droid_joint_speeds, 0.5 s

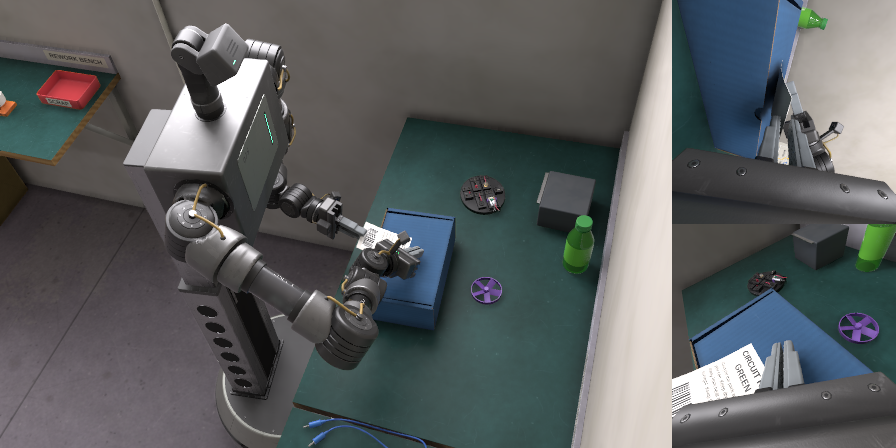R joints 70 22 -123 109 10 -36 -105, 470 36 128, 43 70 -57, 85 -53 0, 3. L joints -12 25 -76 120 57 -4 -94, 318 69 139, 93 -34 -13, 14 0 99, 12. Torso joints 914. Base. Camera 696 -1057 1664, -23 59 -78, 97 21 -13

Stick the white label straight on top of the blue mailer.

[-0.08, -0.01, -0.03, 0.01, 0.10, -0.04, -0.11, 0.94, 0.00, 0.00, 0.00, -0.01, 0.00, 0.01, 0.01, 0.89, 0.001, 0.000, 0.000, 0.000]
